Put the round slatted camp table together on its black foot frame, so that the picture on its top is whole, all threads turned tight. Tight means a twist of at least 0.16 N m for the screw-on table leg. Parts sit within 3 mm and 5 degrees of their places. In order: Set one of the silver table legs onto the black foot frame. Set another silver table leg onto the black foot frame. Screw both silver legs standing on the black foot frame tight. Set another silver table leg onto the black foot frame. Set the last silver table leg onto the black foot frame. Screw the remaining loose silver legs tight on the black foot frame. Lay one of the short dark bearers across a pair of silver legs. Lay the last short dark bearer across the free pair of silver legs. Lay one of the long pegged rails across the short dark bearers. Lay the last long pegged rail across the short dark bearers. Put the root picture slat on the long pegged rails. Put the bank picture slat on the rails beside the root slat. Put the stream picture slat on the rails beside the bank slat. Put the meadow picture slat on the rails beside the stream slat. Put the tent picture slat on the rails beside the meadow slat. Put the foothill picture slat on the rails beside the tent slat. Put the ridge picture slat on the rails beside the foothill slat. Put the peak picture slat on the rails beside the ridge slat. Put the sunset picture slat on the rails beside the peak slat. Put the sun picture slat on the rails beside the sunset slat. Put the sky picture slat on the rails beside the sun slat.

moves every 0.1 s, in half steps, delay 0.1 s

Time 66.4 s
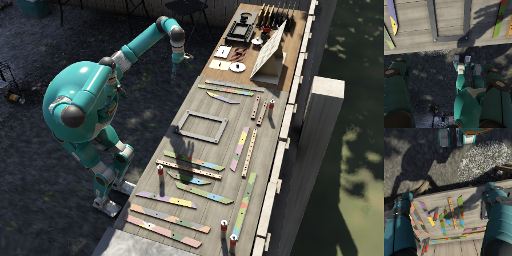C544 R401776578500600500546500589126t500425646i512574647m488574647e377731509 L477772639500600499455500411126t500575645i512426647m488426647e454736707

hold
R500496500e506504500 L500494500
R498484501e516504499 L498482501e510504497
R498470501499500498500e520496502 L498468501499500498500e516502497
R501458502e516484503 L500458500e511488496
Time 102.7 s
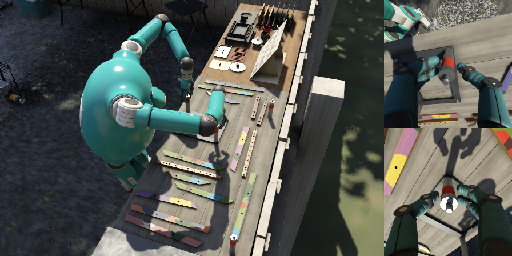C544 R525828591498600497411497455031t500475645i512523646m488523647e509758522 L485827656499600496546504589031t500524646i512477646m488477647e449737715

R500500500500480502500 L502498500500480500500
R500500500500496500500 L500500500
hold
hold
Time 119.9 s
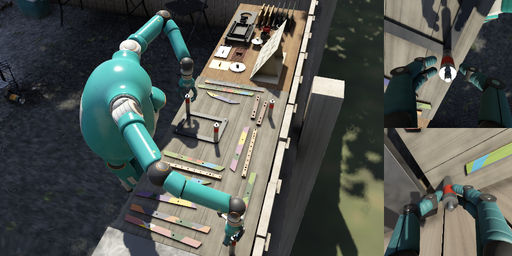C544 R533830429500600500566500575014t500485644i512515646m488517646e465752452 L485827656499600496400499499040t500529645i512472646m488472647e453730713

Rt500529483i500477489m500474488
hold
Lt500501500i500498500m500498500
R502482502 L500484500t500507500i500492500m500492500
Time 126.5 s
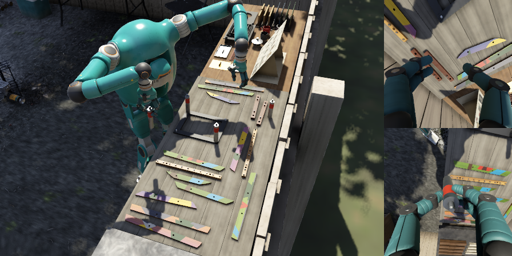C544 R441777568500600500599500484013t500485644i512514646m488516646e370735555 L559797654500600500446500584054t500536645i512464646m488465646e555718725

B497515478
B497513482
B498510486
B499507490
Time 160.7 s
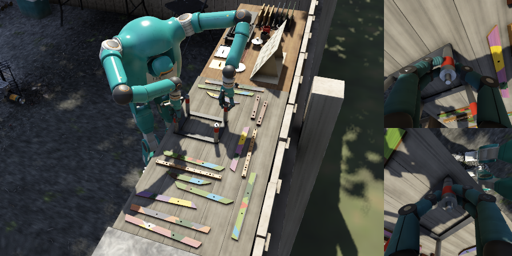C544 R468828612496600499453499589014t500483645i512514646m488515646e414751569 L541826634498600496563498422016t500518645i512486646m488485646e562720690

R499498502498578499500t500531483 L499500502498584496500t500468482i500523489
R499498502497594498500 L499498502498602496500
R502498501496596499500 L499498502498606496500m500523489e501502503
R502498501496596499500 L499500502497606498500
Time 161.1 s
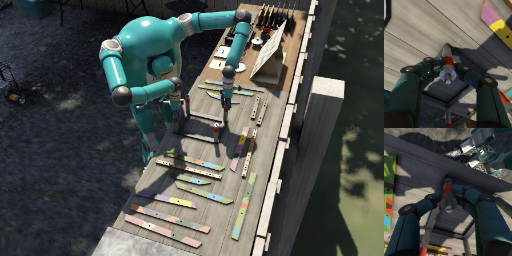C544 R468828612496600499502501600013t500484645i512514646m488515646e413754569 L541827634498600496514496401014t500517645i512487646m488486646e562720690

R502498501497596498500 L499500502497606498500
R502498501497596498500 L499498502498606496500e502498501
R503498499496596499500 L501498503496606495500
R503498499496598499500e498514503 L501498503495608497500
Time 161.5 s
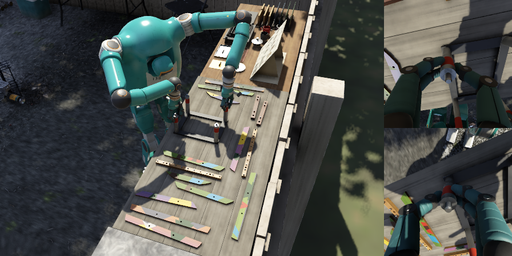C544 R468828613496600500568502573013t500484645i512514646m488515646e411758569 L541827634498600497438496421014t500517645i512487646m488486646e562721690

R503498499494596498500 L501500503497606498500
R503498499496596499500 L500500500498606496500e500500500
R501498498496598499500 L502498501498606496500
R501498498496598499500 L502498501497606498500
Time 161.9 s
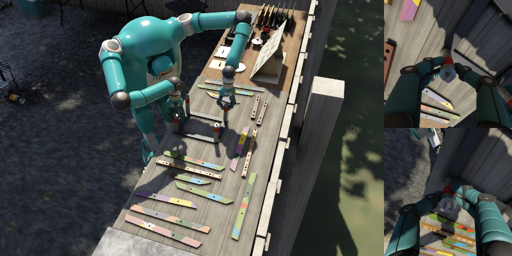C544 R468828613497600500600503508013t500483645i512513646m488515646e410762570 L541827634498600496401498490014t500517645i512486646m488486645e562722691

R501498498496596499500 L502500501497602498500e501500503
R501498498496596499500 L500500500497582498500
R501498498497594501500 L500498500497562498500
R501498498497578501500 L500498500498552499500
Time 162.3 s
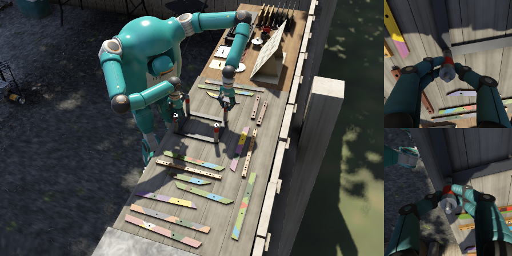C544 R468828613497600499579502439013t500484645i512513646m488515646e409768571 L541827634498600497419500559014t500517645i512486646m488486645e562722691

R499498497497560501500 L500498500498546499500
R499498497497552501500e501504503 L500498500498528499500
R499498497497548501500
R499498497499530502500
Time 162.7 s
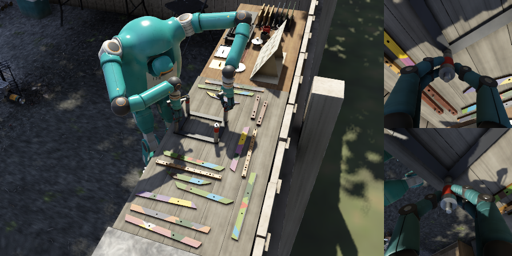C544 R468828613497600499540501408014t500484645i512513646m488515646e408771573 L541827635498600496442502582014t500517645i512486646m488486646e563723692

hold
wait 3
L501498498
hold
R499498497500502500500
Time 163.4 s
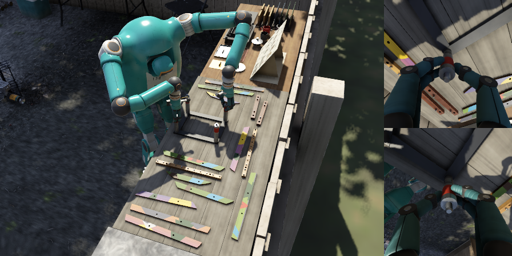C544 R468828613497600499529500404013t500484645i512513646m488515646e408772573 L541827635498600496442502582014t500517645i512486646m488486646e562723691

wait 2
L501496498500522500500
L501496498498544499500e500496500
L499498497498550499500i500524488
L499496497498548499500
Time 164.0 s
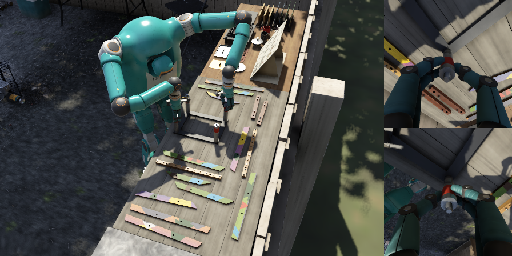C544 R468828613497600499528500404013t500484645i512513646m488515646e408772573 L541827635498600497456502590014t500517645i512486646m488486646e562722691

L499496497497530501500
hold
hold
L499496497498522499500
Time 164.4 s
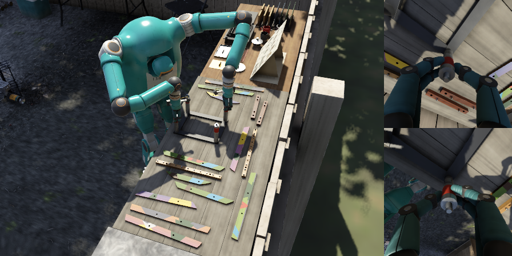C544 R468828613497600499528500404013t500484645i512513646m488515646e408772573 L541827635498600496478503597014t500517645i512486646m488486646e563723692

L498496499498544499500
L498496499498550499500e498496499
L499496497498546499500
L499496497498528499500
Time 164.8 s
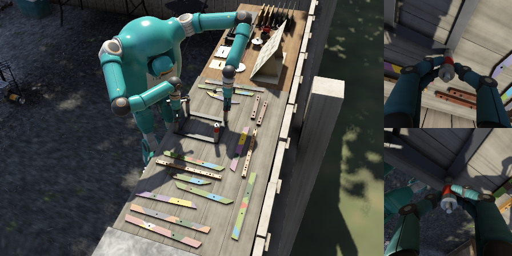C544 R468828613497600499528500404013t500483645i512513646m488515646e408772573 L541827635498600496503504600014t500516645i512486646m488486646e563723692

hold
L498496499499502502500
hold
hold
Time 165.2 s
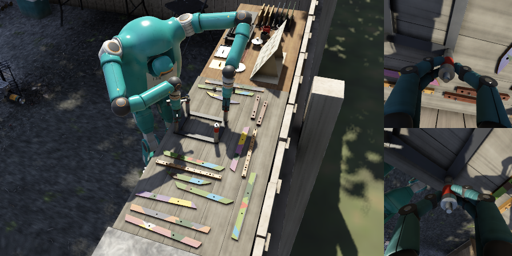C544 R468828613497600499528500404013t500483645i512513646m488515646e408772573 L541827635498600496516504599014t500516645i512486646m488486646e563723692

L498496499500498500500t500476488i500519492m500518493
L498496499500496500500t500491497i500507498m500506498
Lt500501500i500499500m500499500
L498498499500496500500t500502500i500498500m500498500
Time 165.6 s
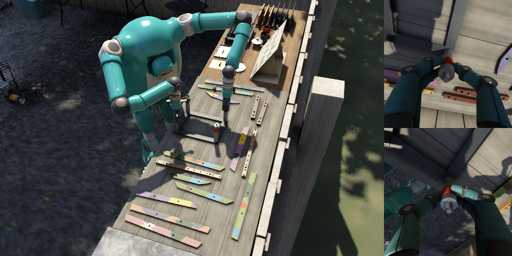C544 R468828613497600499528500404013t500483645i512513646m488515646e408772573 L541827635498600496515504599015t500517645i512486647m488485646e563723692

L498498499500494500500t500503499i500497499m500497499
L500500500500492500500t500503499i500496499m500496499
L500500500500478500500t500505500i500493500m500494500
L500500500501456503500t500505501
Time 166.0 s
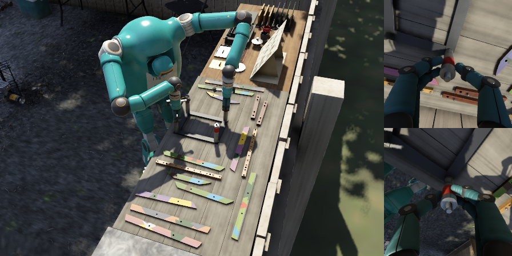C544 R468828613497600499528500404013t500484645i512513646m488515646e408772573 L541826634498600496511504599022t500521645i512483646m488482646e563722692

L500500500502428504500t500502501e498496499
L502502501502404504500
L500500500503394502500
L499500502505392503500e498496496
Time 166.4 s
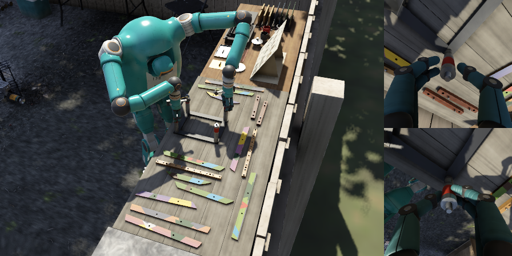C544 R468828613497600499528500404013t500483645i512513646m488515646e408772573 L541826634498600496460503592031t500525646i512477646m488477646e562722692

L500500500502390504500
L500500500502390504500
L500500500502392504500e499496497
L501498498503400502500
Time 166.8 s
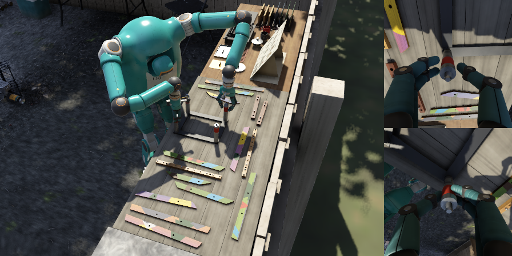C544 R468828613497600499528500404013t500484645i512513646m488515646e408772573 L541826635497600496405499533030t500525646i512477646m488477646e562722692

L498500499503438502500
L500498500500478500500
hold
L500500500
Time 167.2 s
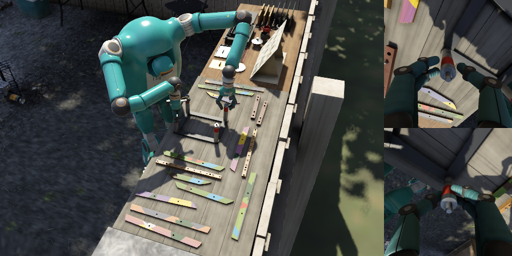C544 R468828613497600499528500404013t500483645i512513646m488515646e408772573 L541826634498600496401497485030t500525646i512477646m488477646e562721691

Lt500496500i500503500m500503500
L500500500500502500500t500488500i500511500m500511500
Li500511500
L500500500500504500500t500493497i500505498m500505498
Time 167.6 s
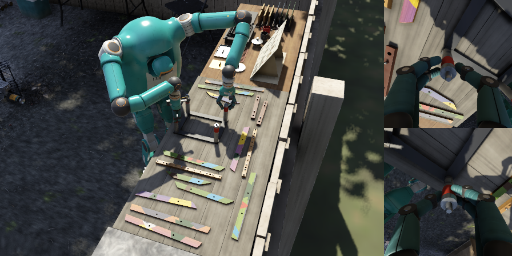C544 R468828613497600499528500404013t500483645i512513646m488515646e408772573 L541826635498600496401497485019t500519646i512483647m488483646e562721691

L501500498500504500500t500483491i500511494m500510495
L501500498500504500500t500472484i500520490m500518491
L501498498500512500500t500470483i500522490m500520491
L501498498498542499500t500470483i500523490m500521491
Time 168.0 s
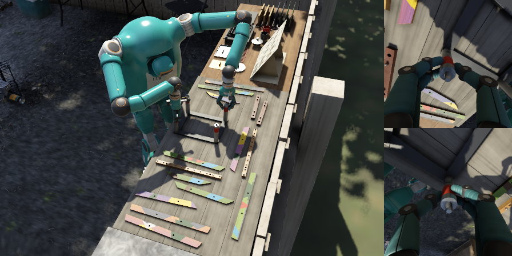C544 R468828613497600499528500404013t500483645i512513646m488515646e408772573 L541827634498600496401497489014t500516645i512484645m488486645e562722691

L503498499497572498500e499498502
L503498499498584496500
L501498498498584496500
L501498498497572498500
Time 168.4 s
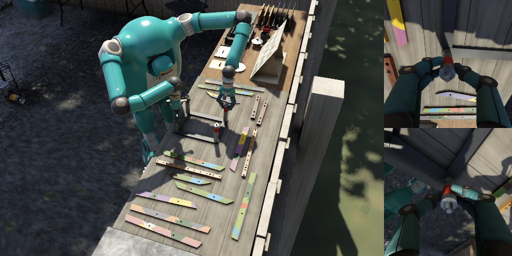C544 R468828613497600499528500404013t500483645i512513646m488515646e408772573 L541827635498600496408500540014t500516644i512485645m488486645e562722691

L501498498498558499500
L501498498498552499500e498496499
L499498497498548499500
L499498497498530499500
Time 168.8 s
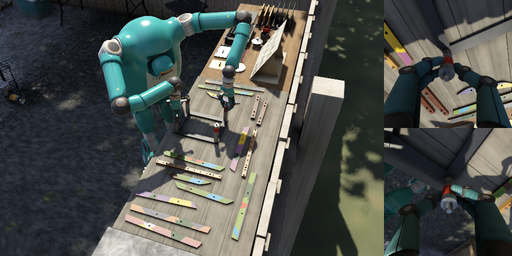C544 R468828613497600499528500404013t500483645i512513646m488515646e408772573 L541827635497600496435501576014t500516644i512485646m488486645e562722691

Rt500531482i500479490m500476488
hold
hold
L499498497498522499500
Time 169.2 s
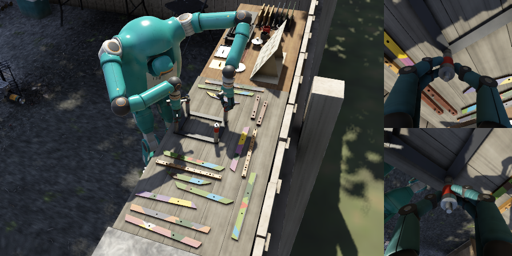C544 R468828613497600499528500404013t500484645i512513646m488515646e408772573 L541827635498600496441502581014t500516644i512485646m488486645e562722691

L499498497498542499500
L499498497498548499500
L499498497498546499500
L499498497498530499500
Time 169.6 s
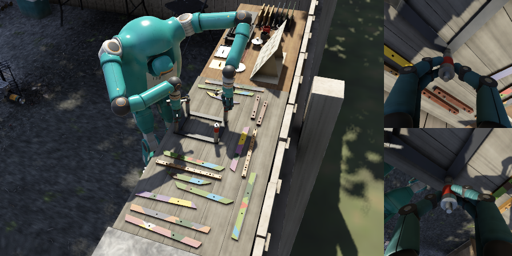C544 R468828613497600499528500404013t500484645i512513646m488515646e408772573 L541827635498600496467503595014t500516644i512485646m488486645e563723692

hold
hold
L499498497498522499500
L499498497498542499500e499494497
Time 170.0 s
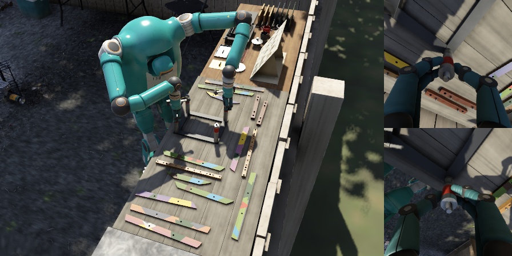C544 R468828613497600499528500404013t500484645i512513646m488515646e408772573 L541827635498600496478503598014t500516644i512485646m488486645e563723692

L498498496498548499500
L498496496498546499500t500471484i500524489m500522490
L498496496498530499500
hold
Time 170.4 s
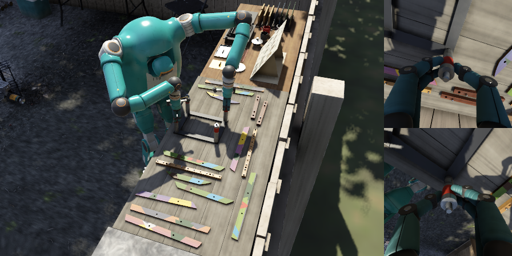C544 R468828613497600499528500404013t500483645i512513646m488515646e408772573 L541827635498600497512504599014t500516644i512484646m488486645e563723692

hold
L497498498499498502500t500478489i500518492m500517493
Lt500492497i500506498m500506498
L497498498499496502500t500501500i500499500m500499500
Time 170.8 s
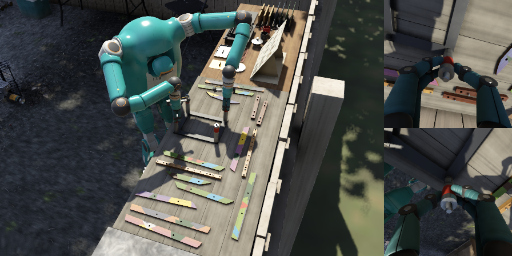C544 R468828613497600499528500404013t500483645i512513646m488515646e408772573 L541827635498600496514504599014t500516644i512484646m488485646e563723692

Lt500502500i500498500m500498500
L498498499500494500500t500502500i500497500m500497500
L498498499500490500500t500503500i500496500m500496500
L498500499500476500500t500504500i500495500m500494500
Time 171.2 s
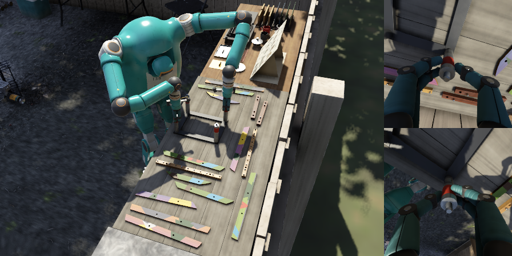C544 R468828613497600499528500404013t500483645i512513646m488515646e408772573 L541826634498600496510504599021t500520645i512482646m488483646e563723692

L500500500502458501500t500505500
L500500500502430504500t500503501m500496501e497496498
L500500500502404504500i500498501
L500500500503394502500
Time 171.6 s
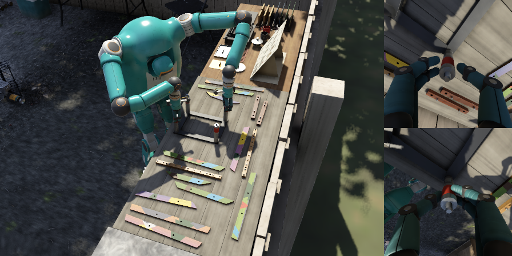C544 R468828613497600499528500404013t500483645i512513646m488515646e408772573 L541826634497600496468503595030t500525645i512478646m488477646e563722692

L499502502505390503500e499498497
L500500500502390504500
L499500497502392504500
L500500500502392504500e498494496
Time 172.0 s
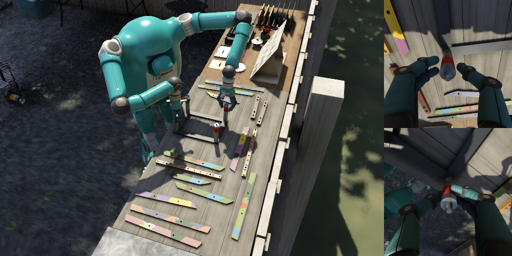C544 R468828613497600499528500404013t500484645i512513646m488515646e408772573 L541826635497600496409499541031t500525646i512476647m488477647e562722691

L500498500503398502500
L498498499502438501500
L500500500500478500500
hold
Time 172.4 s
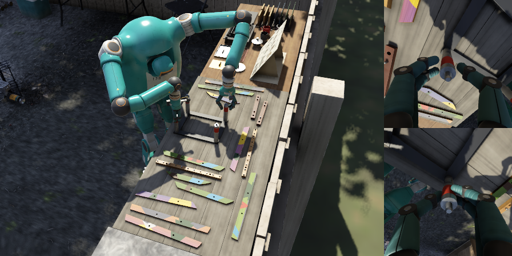C544 R468828613497600499528500404013t500483645i512513646m488515646e408772573 L541826634498600496401497483031t500525646i512476647m488476647e562721691

L500500500
Lt500495500i500505500m500505500
Lt500488500i500513500m500512500
L500500500500502500500t500491497i500507498m500507498
L500500500500504500500t500499500i500503500m500503500
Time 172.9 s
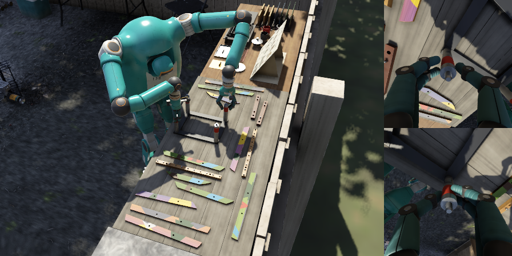C544 R468828613497600499528500404013t500483645i512513646m488515646e408772573 L541826634498600496401497483022t500520646i512481647m488481647e562721691

L501500498500504500500t500492497i500506498m500505498
L501500498500506500500t500479492i500516494m500514495
L500500500500512500500t500469485i500523490m500522491
L500498500498540499500t500474487i500520491m500518492
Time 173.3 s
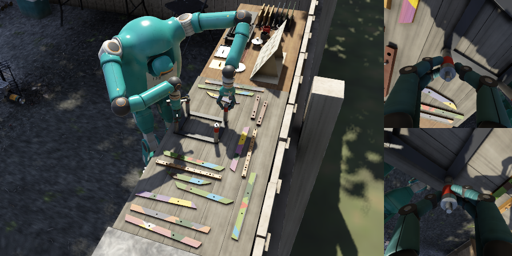C544 R468828613497600499528500404013t500484645i512513646m488515646e408772573 L541826634498600496401497486016t500518645i512485646m488485646e562721691

L503498499497570498500t500472485i500522490m500520491
L503498499498586496500t500470483i500525489m500523490e500500500
L501498498498584496500t500468482i500526488m500524489
L501498498498572499500t500468481m500523489
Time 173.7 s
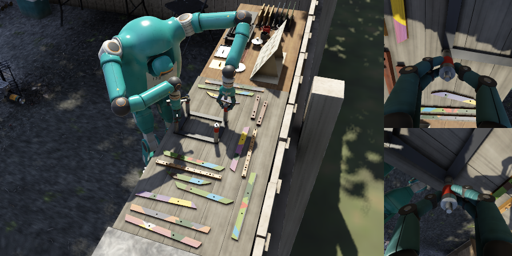C544 R468828613497600499528500404013t500484645i512513646m488515646e408772573 L541827635498600496405499531014t500516645i512485646m488486646e562722691

L501498498498558499500
L501498498497550498500t500471484i500524489m500522490e498496499
L499498497497546498500t500470483i500524488
L499498497498530499500t500469482i500526487m500523489
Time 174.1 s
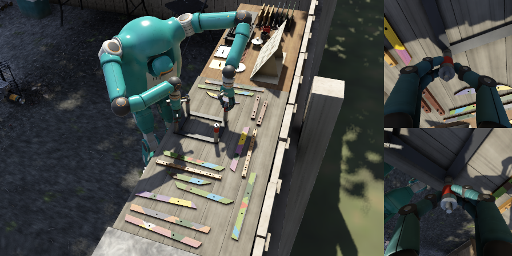C544 R468828613497600499528500404013t500483645i512513646m488515646e408772573 L541827635497600496430501571013t500516645i512485647m488486646e563722692

hold
hold
L499498497498520499500
L499498497499542497500
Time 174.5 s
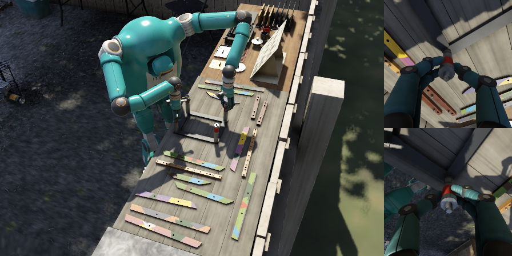C544 R468828613497600499528500404013t500483645i512513646m488515646e408772573 L541827635497600496440502580013t500516645i512485647m488486646e562722692

L499498497499550497500
L499498497498546499500
L499498497497528501500
hold
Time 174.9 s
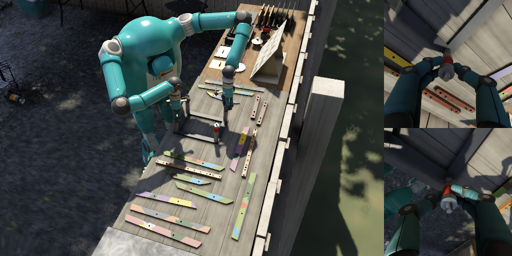C544 R468828613497600499528500404013t500483645i512513646m488515646e408772573 L541827635498600497470503595013t500516645i512485647m488486646e563723692

L498498496500502500500
hold
hold
L499498497498520499500
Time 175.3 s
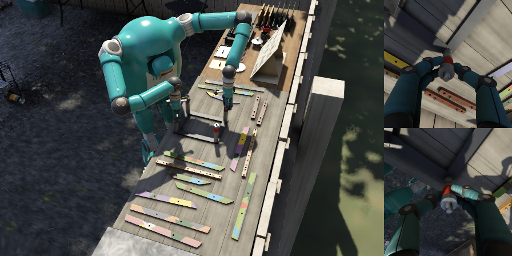C544 R468828613497600499528500404013t500483645i512513646m488515646e408772573 L541827635498600497475502597013t500516645i512485647m488486646e563723692

L499498497497542498500e498494499
L498498496497550498500
L498498496498546499500
L498498496498528499500
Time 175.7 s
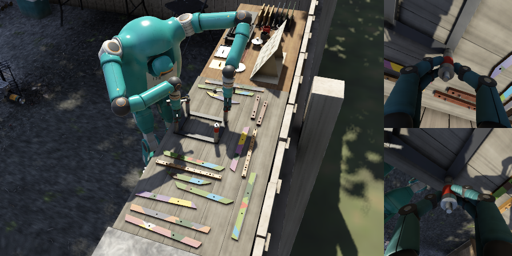C544 R468828613497600499528500404013t500483645i512513646m488515646e408772573 L541827635498600496500504600013t500516645i512485647m488486646e563722692

hold
L498498496499502502500
hold
hold
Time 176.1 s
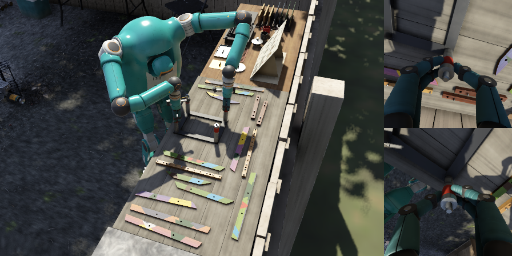C544 R468828613497600499528500404013t500484645i512513646m488515646e408772573 L541827635498600497513504599013t500516645i512485647m488486646e563723692

L500500500500500500500
hold
Ri500480491
hold
Lt500474486i500523489m500521490
L498498499500498500500t500488496i500510497m500509497
L498498496498496499500t500501500i500499500m500499500
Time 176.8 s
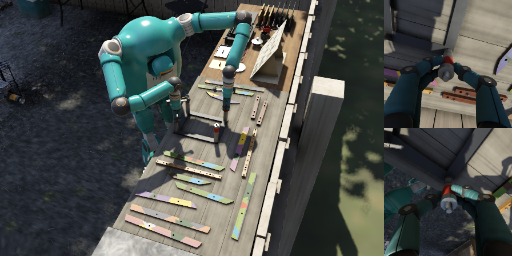C544 R468828613497600499528500404013t500484645i512513646m488515646e408772573 L541827635497600497513503599013t500516645i512485647m488486646e563723692

L498498496498496499500t500502500i500498500m500498500
L497498498499496502500t500502500i500497500m500497500
L498500499499496502500t500502500i500496500m500496500
L498500499500494500500t500505500i500494500m500493500
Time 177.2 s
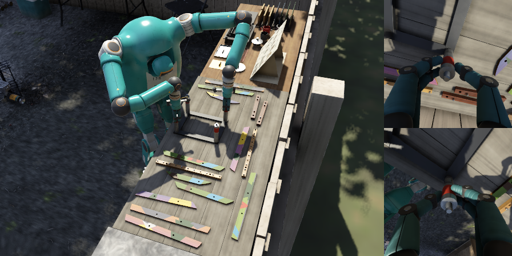C544 R468828613497600499528500404013t500484645i512513646m488515646e408772573 L541826634498600496510504599020t500520646i512483647m488483647e563723692

L500500500500480500500t500506500
L500500500502462501500
L500500500503434502500t500501500
L500500500502408504500e498496496
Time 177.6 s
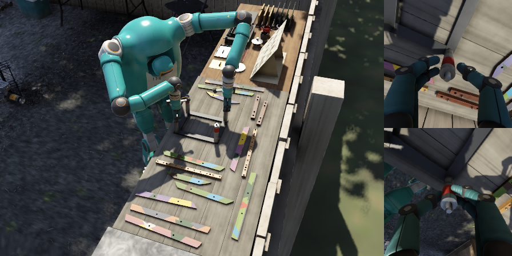C544 R468828613497600499528500404013t500484645i512513646m488515646e408772573 L541826634498600496494504600031t500525646i512477647m488477647e563723692

L500500500502396504500
L500500500503392502500
L500500500503392502500
L500500500502392504500e498496499
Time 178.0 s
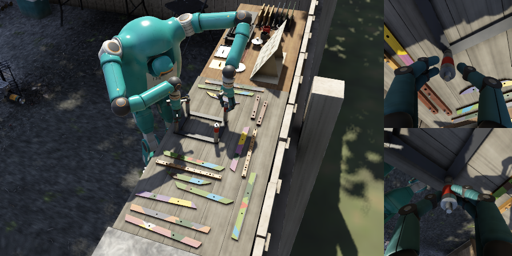C544 R468828613497600499528500404013t500484645i512513646m488515646e408772573 L541826634498600496427501568031t500525646i512477647m488476647e563722692

L500500500502390504500
L500500500502392504500
L500500500503430502500
L500500500502474501500
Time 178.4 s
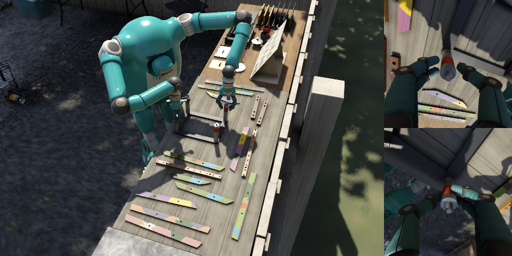C544 R468828613497600499528500404013t500484645i512513646m488515646e408772573 L541827635498600496400497493031t500525646i512477647m488476647e562722692

L499500497500494500500
hold
hold
L500498500500502500500t500497500i500503500m500502500
